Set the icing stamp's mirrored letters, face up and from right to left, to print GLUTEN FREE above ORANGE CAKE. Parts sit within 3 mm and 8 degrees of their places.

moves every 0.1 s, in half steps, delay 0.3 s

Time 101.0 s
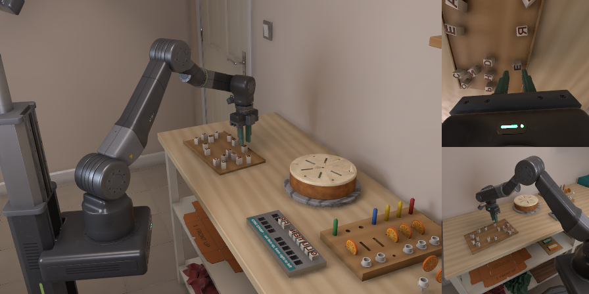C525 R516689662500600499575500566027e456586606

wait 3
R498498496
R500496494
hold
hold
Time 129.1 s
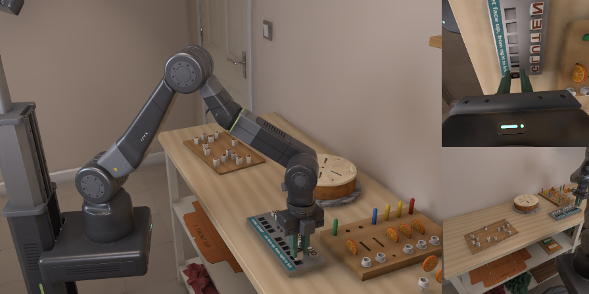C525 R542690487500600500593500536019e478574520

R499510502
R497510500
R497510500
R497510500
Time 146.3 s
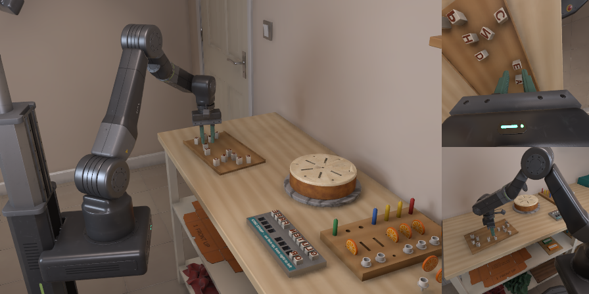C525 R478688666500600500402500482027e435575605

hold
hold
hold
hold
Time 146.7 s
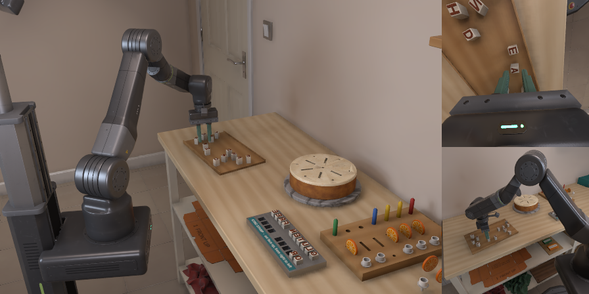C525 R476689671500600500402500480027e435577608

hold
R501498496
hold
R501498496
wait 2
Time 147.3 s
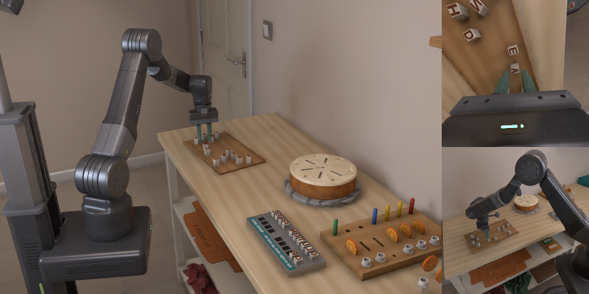C525 R477689671500600500402500480027e435576607

R498514499
R500526497
R500528497
R500522497500500500486
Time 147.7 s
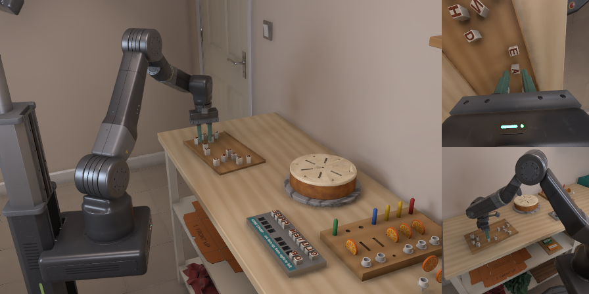C525 R477690671500600500402500480027e435577608

R498514499
hold
hold
R500498497
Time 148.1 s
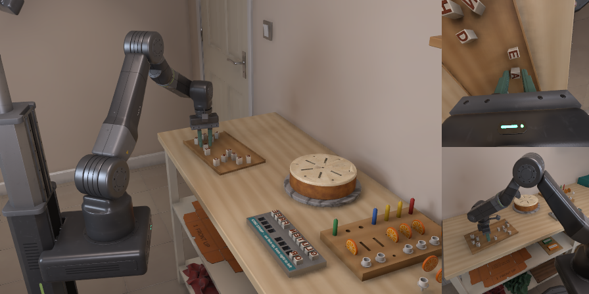C525 R477695670500600500402500480027e436579610

hold
R500498497500500500493
hold
R498498499
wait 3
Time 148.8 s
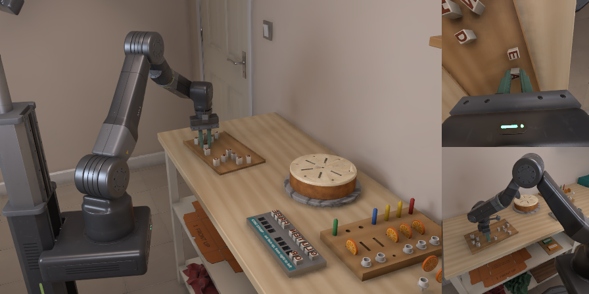C525 R477695670500600500402500480019e436579610

R500476497
R501452496
R504448483
R511460465500504500500
R523470433500518500500
R534476403500532500500
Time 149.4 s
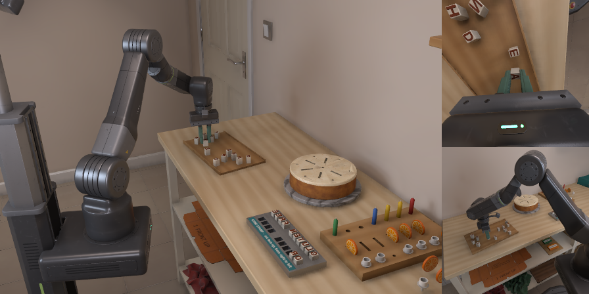C525 R477688669500600500402500480019e435576606

R541482383500548500500
R543486377500562500500
R545490375500566500500
R545492375500568500500
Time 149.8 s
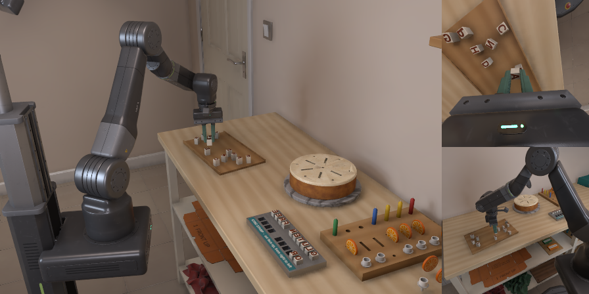C525 R484683651500600500400500502019e437567594

R546492374500568500500
R545492375497568500500
R545494375497566500500
R543496374498566499500
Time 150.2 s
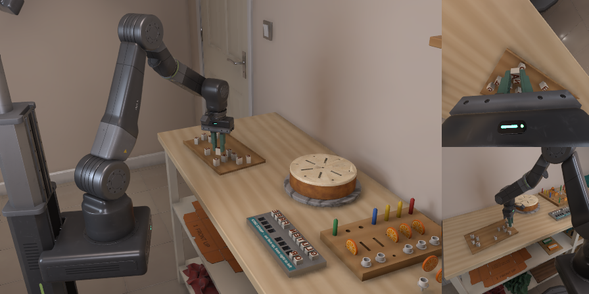C525 R493681624500600501414499550019e440561580

R544496373500568500500
R544498373500568500500
R545498375498568499500
R545500375497566500500
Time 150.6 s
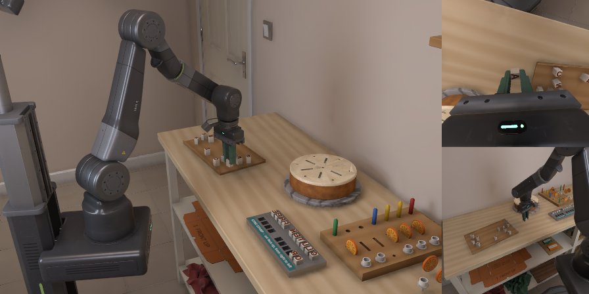C525 R503681597500600501449499586019e443557568

R545500375497566500500
R546500374498568499500
R546500374498568499500
R545502375500568500500
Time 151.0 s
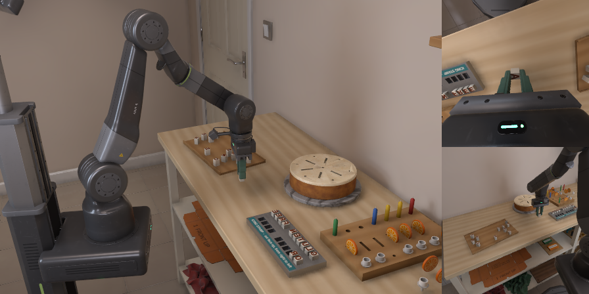C525 R512681571499600501496499600019e448556557

R546504377500566500500
R547506375497566500500
R547506375497568500500
R545508375498568499500
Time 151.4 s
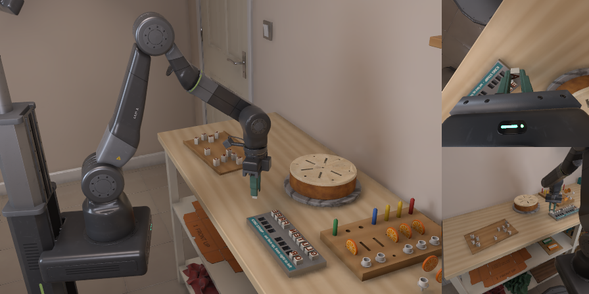C525 R521681544500600501545499589019e455558547

R545510375498564499500
R545512381500560500500
R539514394499544502500
R531514414497526500500
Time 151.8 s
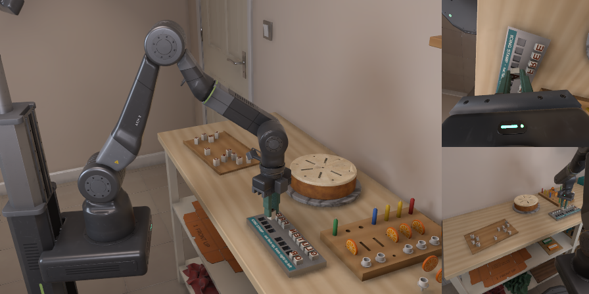C525 R531683517500600501582500557019e465563536

R521516444498512499500
R512518471
R505512488
hold
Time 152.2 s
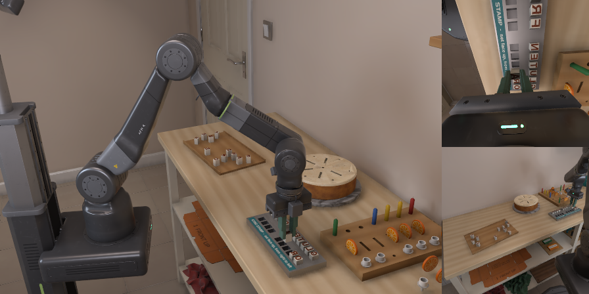C525 R538687499499600501593500536019e473569527

hold
hold
hold
hold
R496498505
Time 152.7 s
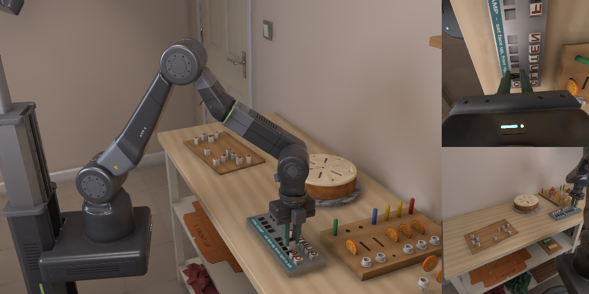C525 R539688497500600501593500536019e474570526

hold
hold
hold
hold
R499504502
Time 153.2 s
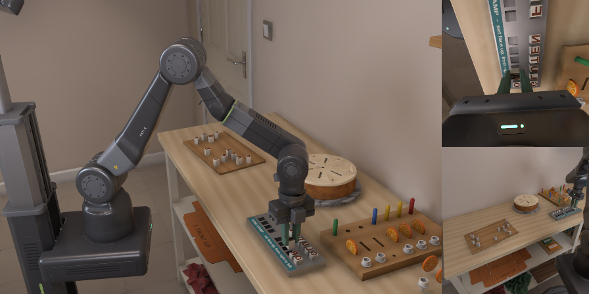C525 R538688498500600501593500536019e474570526

R497508500
R497510500
R497508500
R499510502
R499510502
R499510502
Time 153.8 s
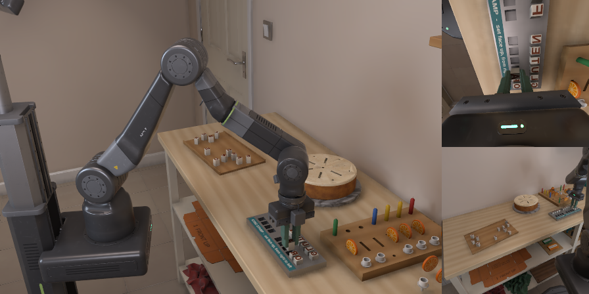C525 R538690497500600501593500536019e475571526

R497510500
R497510500
R499510502
R499510502
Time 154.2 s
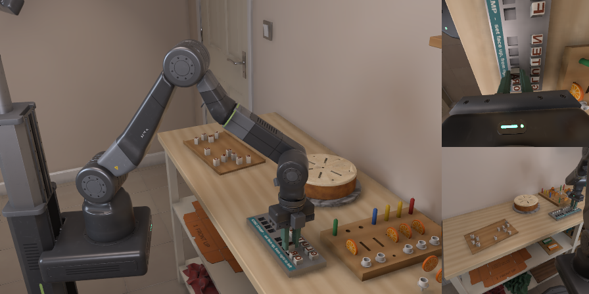C525 R538693498500600501593500536019e476572525

R499510502
R497508500
R497504500
hold
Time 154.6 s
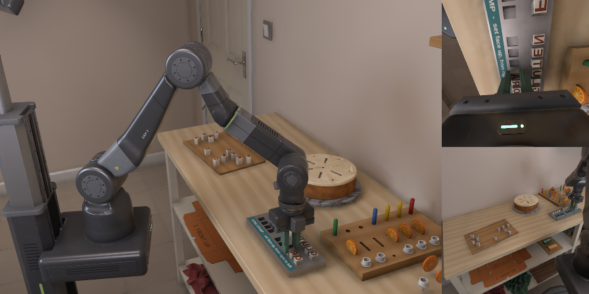C525 R538695498500600501593500536019e477573525

hold
R497500500500500500510
R497500500500500500508
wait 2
R499492502
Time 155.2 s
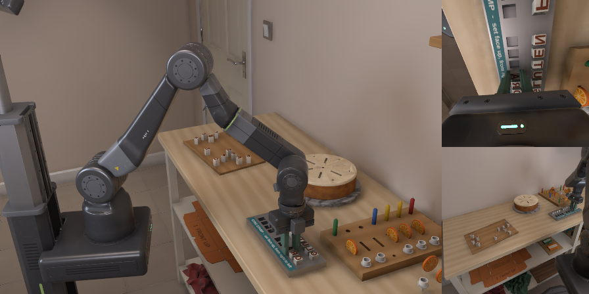C525 R538696497500600501593500536019e478573525

R497474503
R495458512
R487460541500494500500
R478470573500484500500
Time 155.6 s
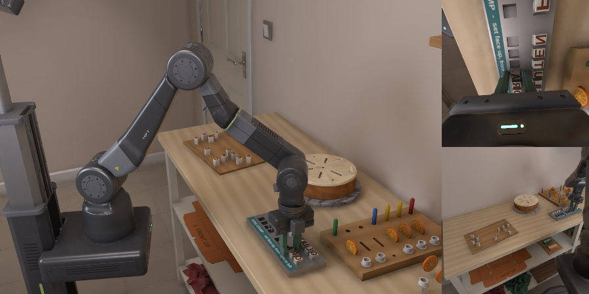C525 R538695497500600501593500536027e477572525

R468476601500466500500
R462480617500450500500
R460486626500442500500
R461490627500440500500
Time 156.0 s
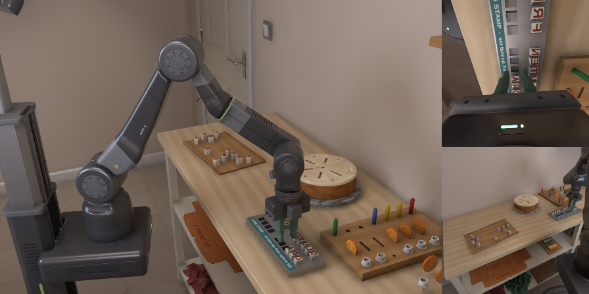C525 R535688508500600501590500544027e470566533

R461492627501440498500
R460492626501440498500
R459494627502440501500
R460496626502440501500
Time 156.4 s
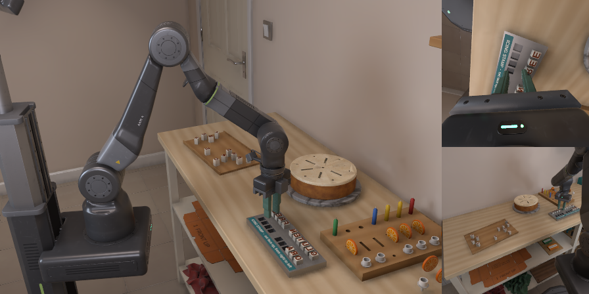C525 R527685535500600500564500577027e461561546

R460498626502440501500
R461498627501440498500
R461498627501442498500
R460500626502440501500
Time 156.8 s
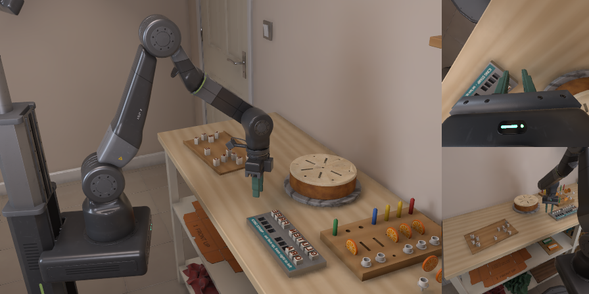C525 R519684562500600500524500597027e455559557

R461500624502440501500
R463502625503440500500
R461504627502440501500
R461504627500440500500
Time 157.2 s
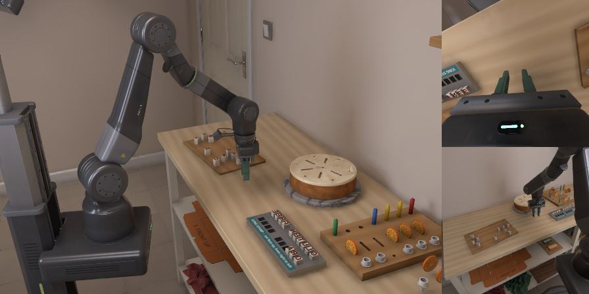C525 R511684589500600499480501598027e450560568

R463506625500440500500
R462508620503444500500
R466510609503454500500
R470510595502466501500
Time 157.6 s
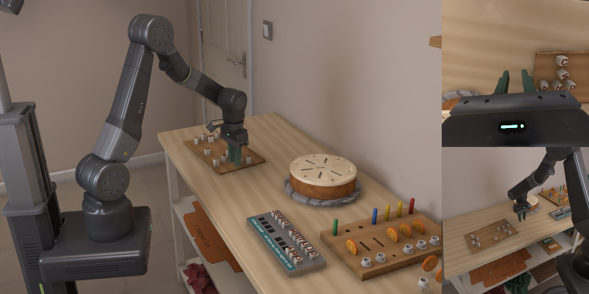C525 R503685617500600499439501580027e446564582

R479512569502482501500
R485512542
R493506518501498498500
hold
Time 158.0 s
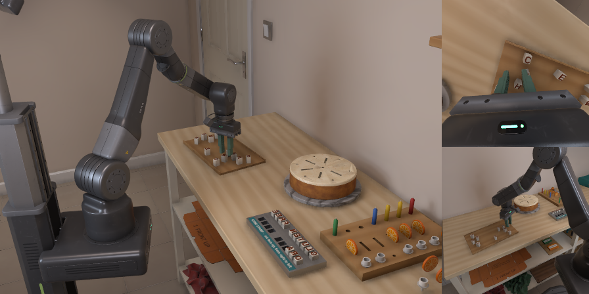C525 R496688639500600499418500557027e445569593

hold
R498498499
hold
R500498497
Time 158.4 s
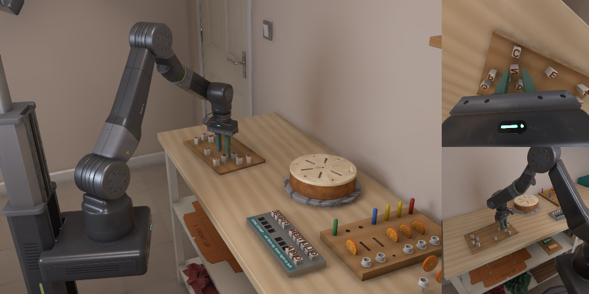C525 R495689643500600500417501556027e444570594

hold
hold
hold
R500512497
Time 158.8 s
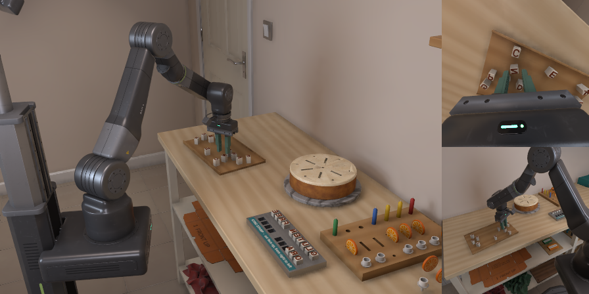C525 R495689643500600500417500556027e444570594

R501526496
R501530496
R500522497500500500486
R498512499
